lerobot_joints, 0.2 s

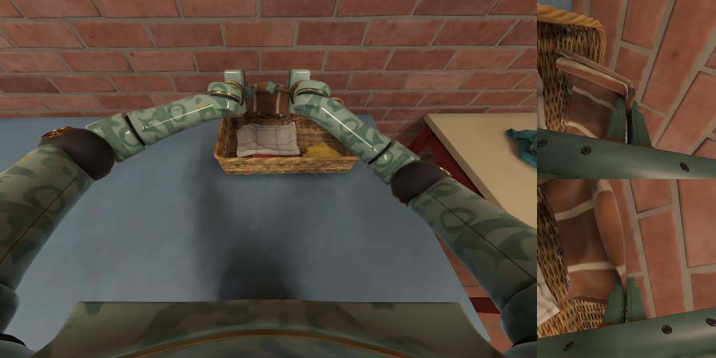R joints 67 14 -55 77 19 -58 -20, 751 -69 177, 92 16 -35, 35 1 94, 4. L joints 82 21 -81 78 24 -59 3, 748 81 178, 93 -12 -35, 35 1 94, 5. Torso joints 278. Base. Head 0 56. Camera 162 0 500, 56 0 -83, 0 -100 0
{"right_j1.pos": 66.9, "right_j2.pos": 14.4, "right_j3.pos": -55.4, "right_j4.pos": 76.5, "right_j5.pos": 19.3, "right_j6.pos": -58.4, "right_j7.pos": -20.4, "right_grip.pos": 4, "left_j1.pos": 81.5, "left_j2.pos": 21.3, "left_j3.pos": -80.7, "left_j4.pos": 78.2, "left_j5.pos": 24.1, "left_j6.pos": -59.5, "left_j7.pos": 3.3, "left_grip.pos": 4, "t1.pos": 277.6, "forward.pos": 0.0, "left.pos": 0.0, "turn_left.pos": 0.0, "pan.pos": 0.1, "tilt.pos": 56.0}

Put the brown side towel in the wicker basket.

{"right_j1.pos": 65.3, "right_j2.pos": 14.6, "right_j3.pos": -55.6, "right_j4.pos": 76.9, "right_j5.pos": 18.1, "right_j6.pos": -58.0, "right_j7.pos": -19.8, "right_grip.pos": 0, "left_j1.pos": 80.1, "left_j2.pos": 21.4, "left_j3.pos": -80.8, "left_j4.pos": 78.5, "left_j5.pos": 23.0, "left_j6.pos": -59.5, "left_j7.pos": 4.0, "left_grip.pos": 4, "t1.pos": 277.6, "forward.pos": 0.1, "left.pos": -0.2, "turn_left.pos": 0.0, "pan.pos": 0.1, "tilt.pos": 56.0}
